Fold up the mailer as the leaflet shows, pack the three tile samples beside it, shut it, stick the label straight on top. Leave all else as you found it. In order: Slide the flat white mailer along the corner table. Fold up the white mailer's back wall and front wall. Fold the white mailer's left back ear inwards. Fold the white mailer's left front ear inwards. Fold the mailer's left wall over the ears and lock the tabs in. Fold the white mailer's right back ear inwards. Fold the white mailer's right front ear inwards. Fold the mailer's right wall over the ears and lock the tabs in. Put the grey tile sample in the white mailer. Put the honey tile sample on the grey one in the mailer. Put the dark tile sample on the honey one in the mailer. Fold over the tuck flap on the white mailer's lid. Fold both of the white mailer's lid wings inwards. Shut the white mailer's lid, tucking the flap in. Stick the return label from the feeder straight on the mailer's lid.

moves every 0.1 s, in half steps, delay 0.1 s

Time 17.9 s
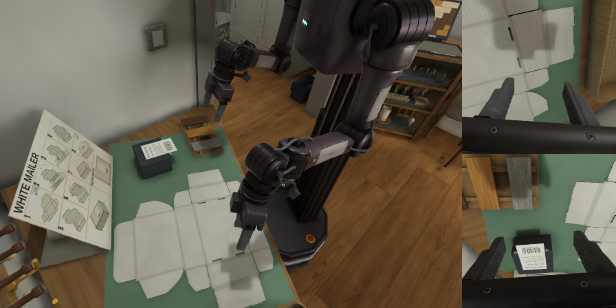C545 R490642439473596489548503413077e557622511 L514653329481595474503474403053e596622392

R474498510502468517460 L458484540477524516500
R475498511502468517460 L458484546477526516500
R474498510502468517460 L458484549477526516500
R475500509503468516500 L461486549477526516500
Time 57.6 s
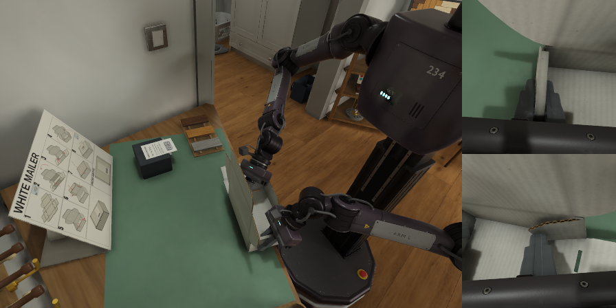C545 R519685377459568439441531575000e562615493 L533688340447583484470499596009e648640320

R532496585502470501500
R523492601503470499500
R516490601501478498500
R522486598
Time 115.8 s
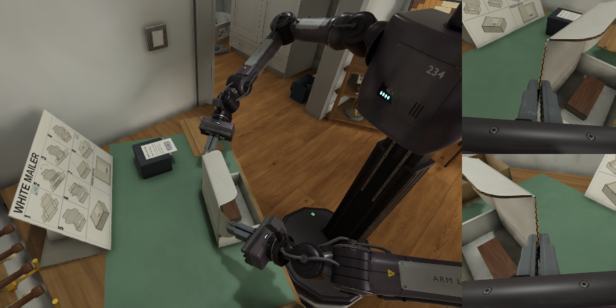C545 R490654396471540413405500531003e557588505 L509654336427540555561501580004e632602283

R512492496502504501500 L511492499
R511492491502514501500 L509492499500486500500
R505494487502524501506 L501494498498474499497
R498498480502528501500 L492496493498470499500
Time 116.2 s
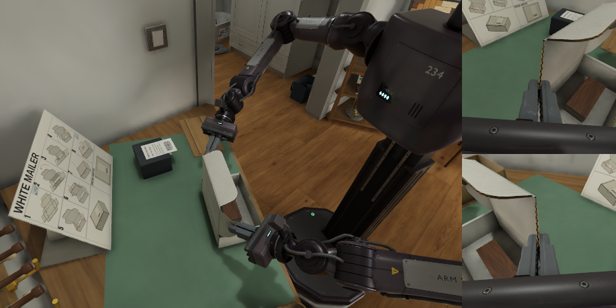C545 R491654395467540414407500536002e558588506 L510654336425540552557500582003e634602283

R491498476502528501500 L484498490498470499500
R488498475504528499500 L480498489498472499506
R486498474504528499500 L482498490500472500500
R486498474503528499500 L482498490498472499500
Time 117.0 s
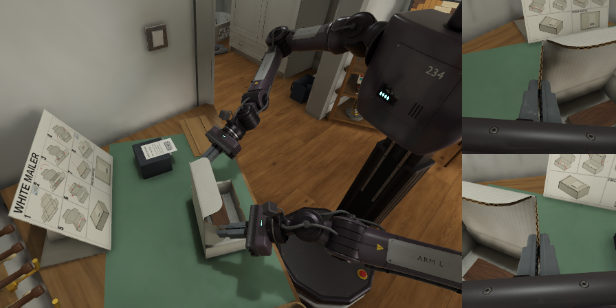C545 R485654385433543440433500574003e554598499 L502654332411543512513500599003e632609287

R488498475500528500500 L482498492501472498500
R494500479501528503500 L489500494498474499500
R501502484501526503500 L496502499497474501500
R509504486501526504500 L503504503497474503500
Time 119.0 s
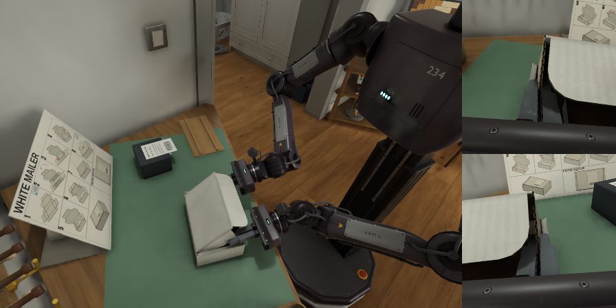C545 R495671380406523474474504596003e555626467 L509671335407522470468496595003e621623306

hold
L500502500501500498511
hold
hold
hold
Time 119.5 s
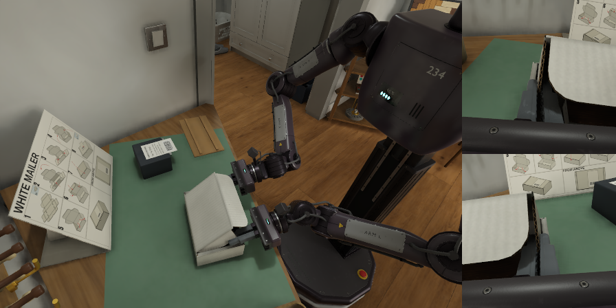C545 R495671380406523474474504596003e555626467 L509672335407523470468496595012e621623306

L508498503
R502502501 L544488515
L580478527500500500508
L581468534497508497500
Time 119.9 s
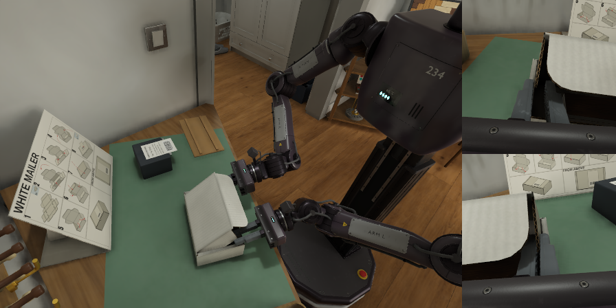C545 R495671380406523473474504596003e555626467 L515670337408523470468496595020e622623304

L564462535494516492513e522474461
L536458531491522489500
L511458529488530485507
L497462527487532483500
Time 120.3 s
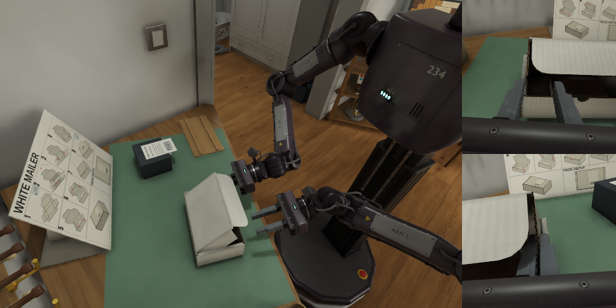C545 R495671380406523473474504596003e556626467 L526663343406528478478501598035e628619297

L494468525487532483504
L490476524486532485500
L488482521484532486500
L487486521484532486500
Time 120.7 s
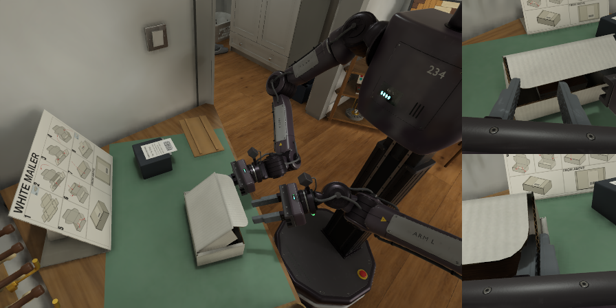C545 R495671380406523473474504596003e556626467 L524656349408539500506514599046e630608287

L483490520484530486500
L483492519484530486500
L481492519484532486500
L479492518484532484500
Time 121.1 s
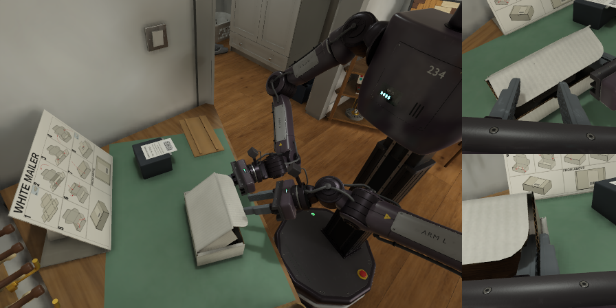C545 R495671380406523473474504596003e556626467 L520654354414549515530525592046e628601284

L478492520484532484500
L478490522485532482500
L476488521487530483500
L473486523489532483500
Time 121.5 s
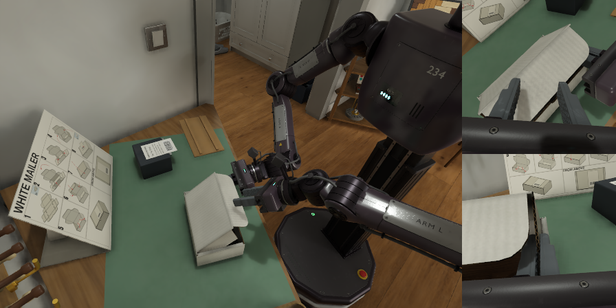C545 R495671380406522473474504596003e556626467 L515652358426561528554530579046e621594284

L475488525489532482500
L473486524487532483500
L474486521489530483500
L485490512493518489500
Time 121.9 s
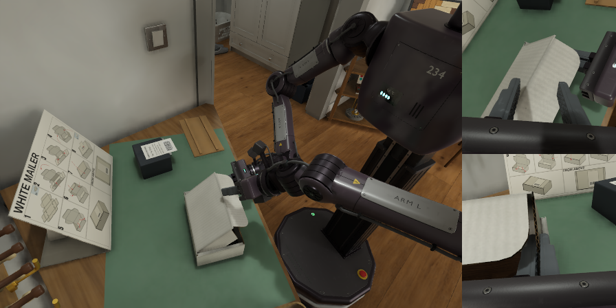C545 R495671380406523473474504596003e556626467 L508649363442572538574528561046e609587290

hold
hold
hold
R500500500500500500490 L501522496502502501500
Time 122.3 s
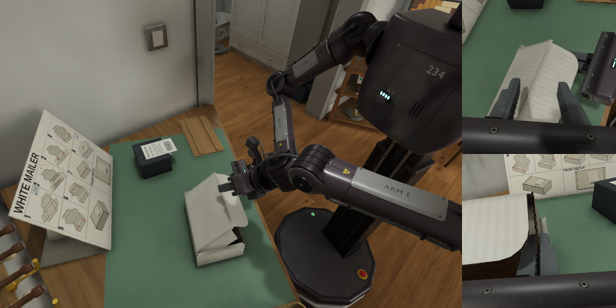C545 R495671380406523473474504596003e556626467 L507648364447575539578526556046e604584293

L500542494
L494546494499502502500
R500500500500500500511 L489538496
L492524497
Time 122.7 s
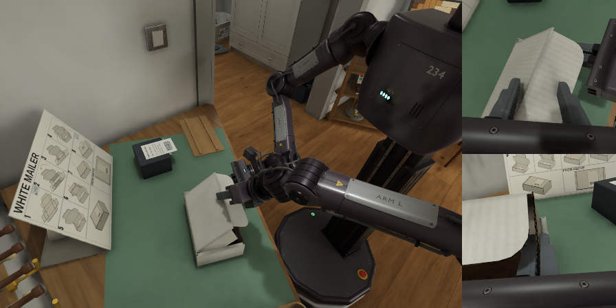C545 R495671380406522474474504596002e556626467 L506656363447575540579527555046e604587294

R500500500
hold
R508496503499496497500
R540488512500486500500
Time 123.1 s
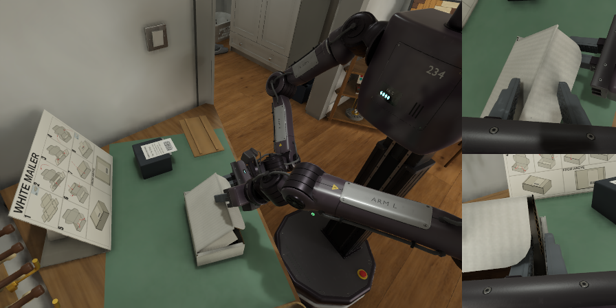C545 R495672380406523473473504596014e556626467 L505658362447574540579527555046e604588294

R568482523498478499500 L503502499
R548492540492488491500e497470558 L504506499
R505506548487506483500e495474540 L506510500
R473514524485518482500e496492507 L504514499
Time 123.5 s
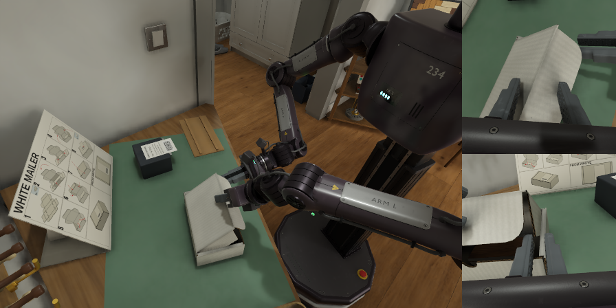C545 R504670387410526464465509593014e556622477 L506659363447574540579527555046e604589294

R460518495487520483500 L503514499
R473518487490516486500 L503508499
R493520496492512491500
R504518501496506494500 L501506498
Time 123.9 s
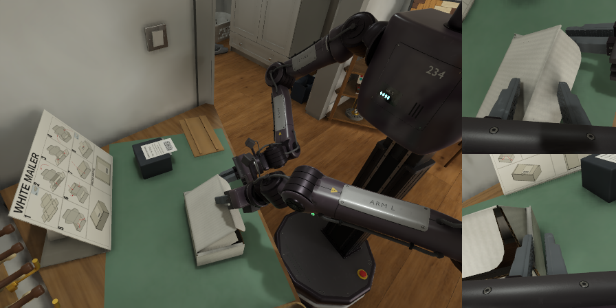C545 R497674387410533473479521595014e555622476 L506661363447574540579527555046e604590295

R506518500 L497510497
L491514495
L487518495
L483520494
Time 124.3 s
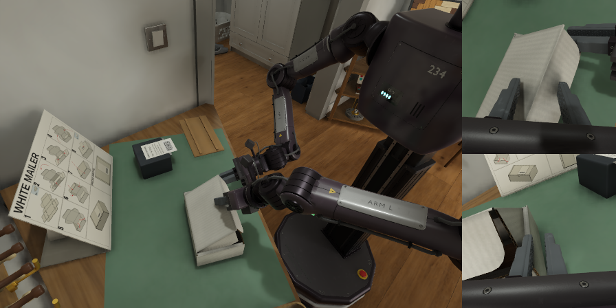C545 R497675388409532474482524595014e556623475 L505663362447574540579527555046e603590296

L485520495
L493522496497500508500
L501522498494500519500
L504526499492498525500
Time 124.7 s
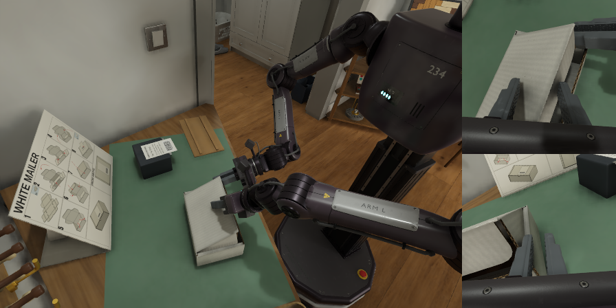C545 R497675388409532474482524595014e556623475 L503666362445574540579529554047e602592297

L506524500494498523508
L517512506
L529502514
L534500518501498496500
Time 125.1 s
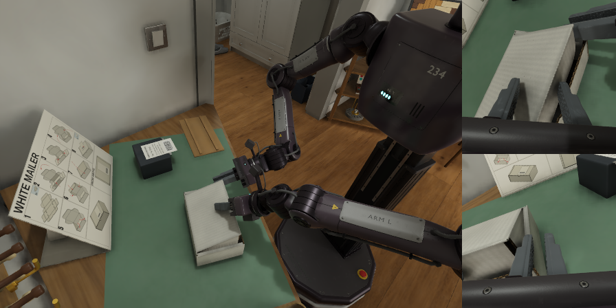C545 R497675388409532474482524595014e556623475 L505670363435566537573543553047e607597295

R506512502504500495503 L530502517502500494500
R501490515501504492500 L521514512
R497470528498512487506 L511526506
R485470531491520482500 L508530503
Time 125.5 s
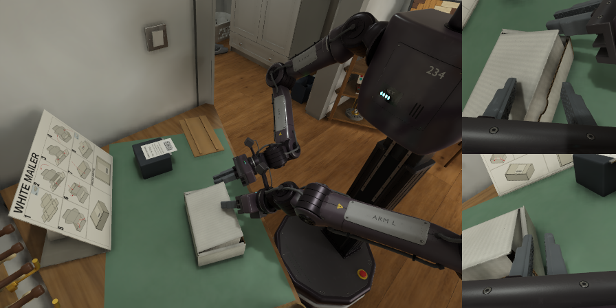C545 R497673390410536476485525596019e556622476 L510672365436567537574540554055e609597293

R478488526488524479504 L506528502
R473500524486526478500 L506530500
R473502523486526478503 L504528499
R472502526484526480500 L503518499
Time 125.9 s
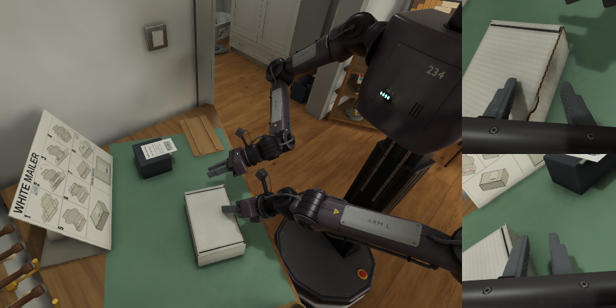C545 R491671395413548489507535593027e555620480 L511678366436567538574540553055e609600295

R470500532479522480500 L505504498499500497497
R469500542474516485500 L505468498501498496500
R469498549468510489503 L500432494504496493482
R472496552464504494500 L487430481514490490500
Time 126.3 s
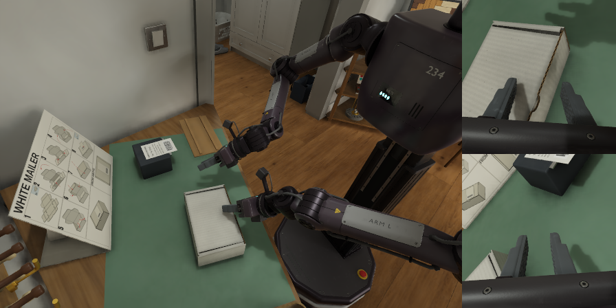C545 R484672403419558492526548584030e561621486 L511674366436567537574539555054e609600294

R474494552463500498500 L479456470522484486474
R476494551463496502500 L469478456524482485500
R478494547464494507500 L462486449524480485500
R479496544463494509500 L456486443524476485500
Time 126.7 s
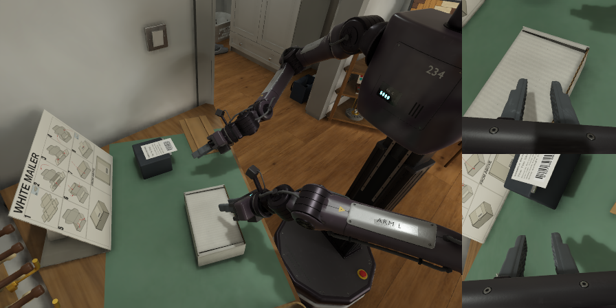C545 R478671415419554476526569567030e570616499 L505665358439568540570523568028e610596292

R480496542465494509500 L454482444523474489500
R482498540465496509500 L456476449519474487500
R483498538465498511500 L462474462517476487500
R481500536465500511500 L477480480511484493500
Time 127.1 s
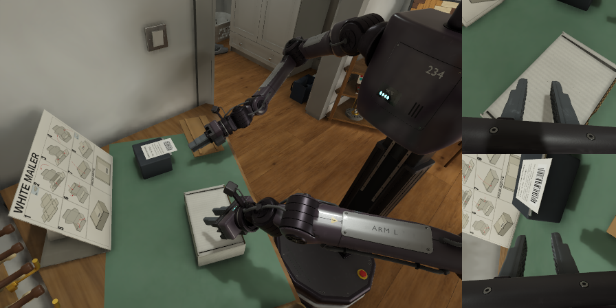C545 R474671423418542462520585550030e574610505 L496662348438568540558506581028e608595294

R483504532465500511500
R484504528466502514500
R485504526466502514500
R483504526464502513500
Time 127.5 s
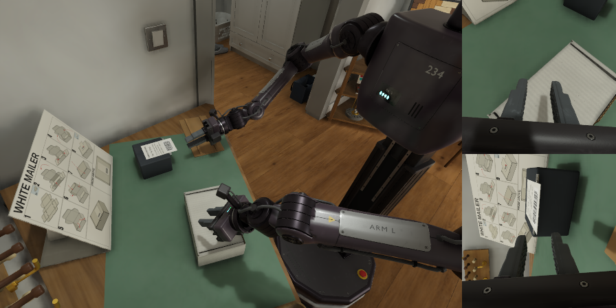C545 R469672431414520452511597522030e578614504 L493660345438568539553500585028e606595295

R485504526466504512500
R493502515481502506500
R499498504 L503498499
hold
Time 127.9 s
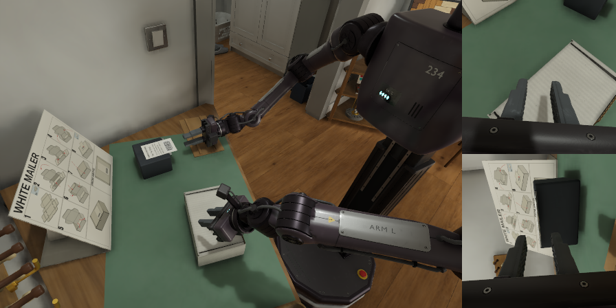C545 R466673436413505451505600502030e580622498 L493660345438568539553500585028e606595295

hold
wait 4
R488500492499500502497 L503496499
R474500483499500502496
R467500478
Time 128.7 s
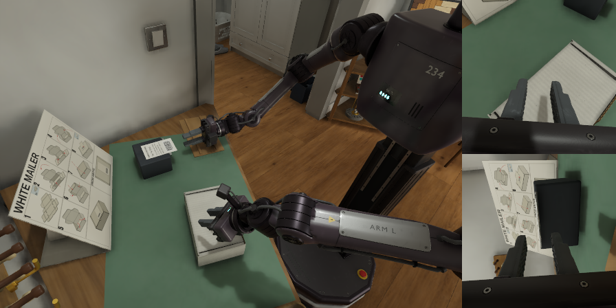C545 R465673436413506451505600503030e580623497 L493660345438568539553500585028e606595295

R467500478 L503500499
R467502478501502498496
R470500481
R482498490500500500500
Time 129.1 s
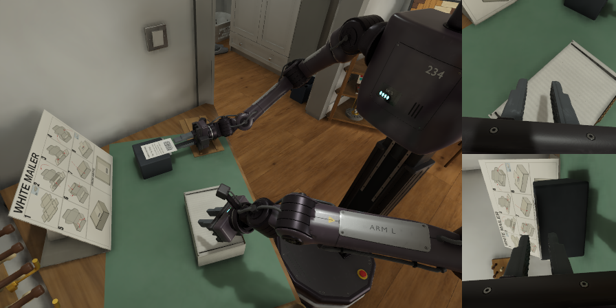C545 R457674430413505451505600502022e575626490 L493660345438568539553500585028e606595295

hold
hold
R504496499500500500496
hold
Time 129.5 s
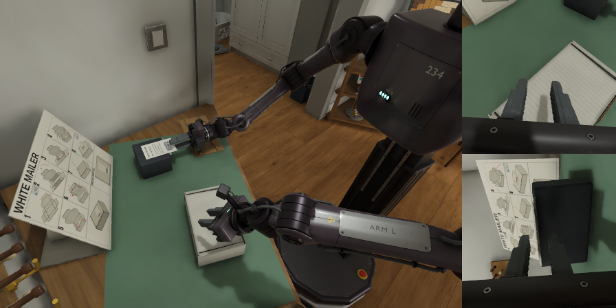C545 R454674429413505451505600502022e573627488 L493660345438568539553500585028e606595295

R503498499500500500496
hold
R503498499500500500496
hold
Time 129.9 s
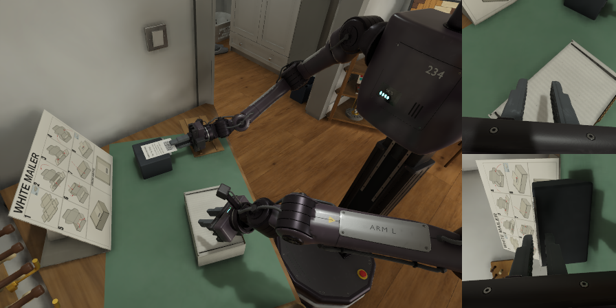C545 R454674429413505451505600502014e573626489 L493660345438568539553500585028e606595295

R503496499500500500497
hold
R506496502502500501497
R518490508
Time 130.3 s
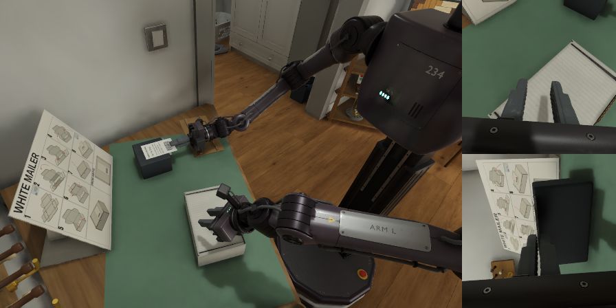C545 R454674429413505451505600502003e573626489 L493660345438568539553500585028e606595295

R537484517500500500500
R559462524500502500500
R575446515501504498500
R579448480504506495500
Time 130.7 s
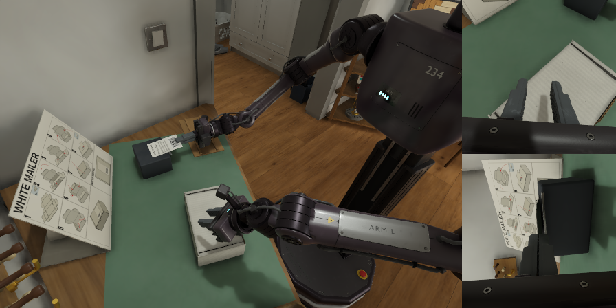C545 R461670432412506452505600503000e578622496 L493660345438568539553500585028e606595295

R572458444504510493500
R566474423506512496500
R565488414508512496500
R563494414508512496500
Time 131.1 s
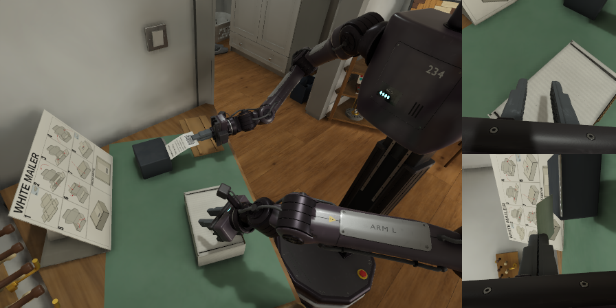C545 R477661423410511458510599506000e584619502 L493660345438568539553500585028e606595295

R565498414504512493500
R568500413499512489500
R563502420498512487500
R540502450499508489500
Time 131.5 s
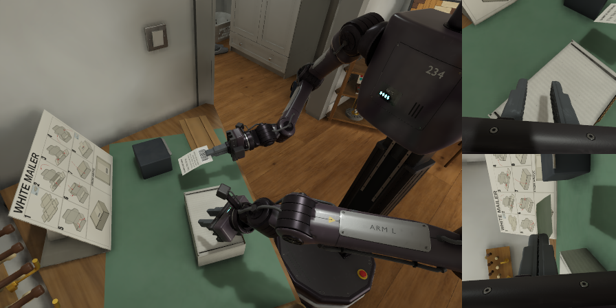C545 R491661404407518468517598508000e591631491 L493660345438568539553500585028e606595295

R514498484
hold
hold
hold
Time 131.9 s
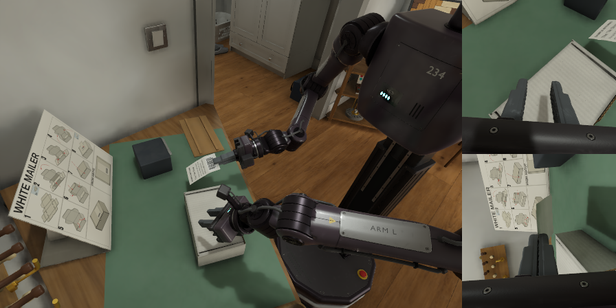C545 R496661397407523471522597507000e593635485 L493660345438568539553500585028e606595295

hold
R511498461
R518498424
R519496407
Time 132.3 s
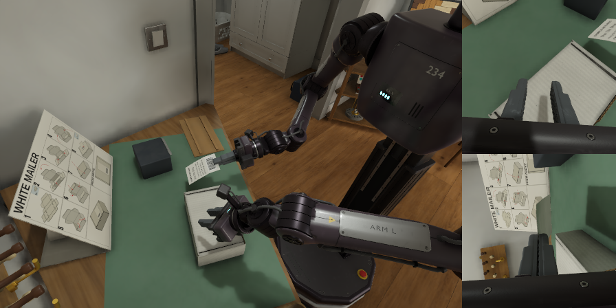C545 R497661395407523471522597507000e593636483 L493660345438568539553500585028e606595295

R520496405 L501500503
R521498408 L492514525
R521500414 L480528546500498500500
R518512430 L474534557
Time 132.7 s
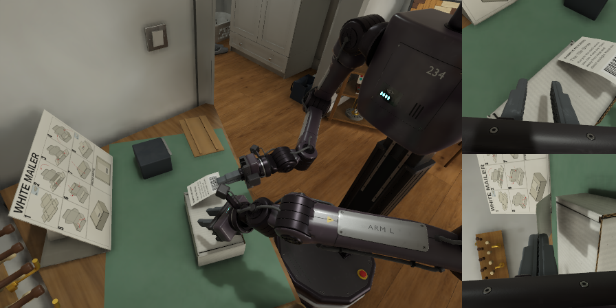C545 R501661374407522471521597507000e594643464 L492661347438568539553500585028e605596296

R513524449 L477532556498498499500
R512530472 L488520534
R513532494 L498508512
R513532505 L503514499
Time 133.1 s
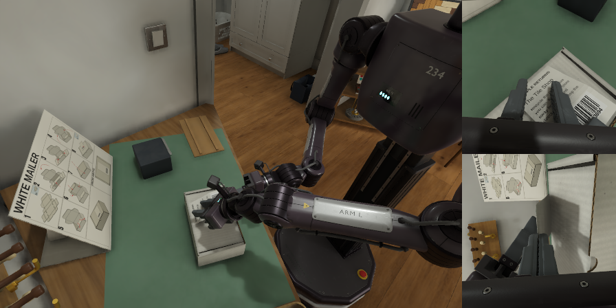C545 R503666362407522471521597507000e595645452 L487668357438568538552500586028e599599305

R513528505 L503526499
R508516503 L502532501
L502530501
L502518501
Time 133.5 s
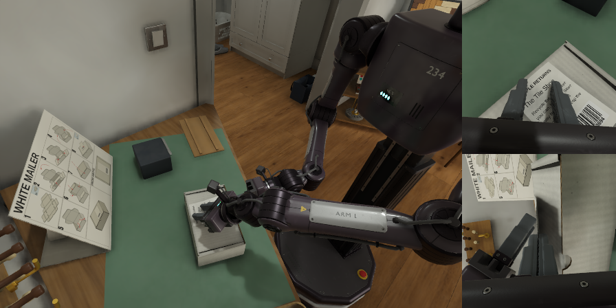C545 R505672363407522471521597507000e596645452 L487673357437568538552500586028e598601307

L504512499
hold
hold
R502498501500500500514
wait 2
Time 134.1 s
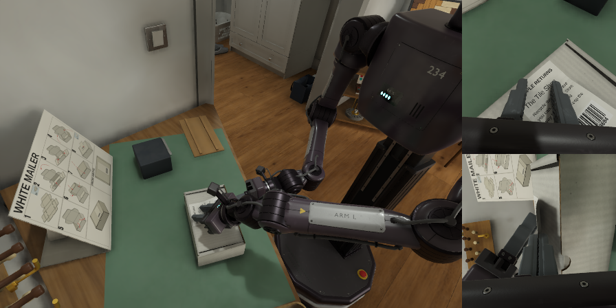C545 R505672363407522471521597507000e596645452 L486674357437567538552500586029e598602308

hold
hold
hold
R515496507
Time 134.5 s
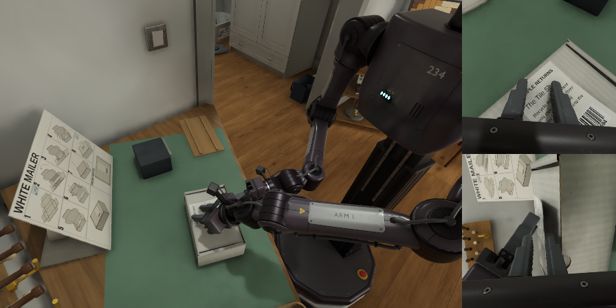C545 R505672363407523471521597507014e596645452 L486674357436567538552501586028e598602308

R535490514 L506514500
R548484527500500500510 L506516500
R545482543 L508516501
R534482556500500500523 L518516504
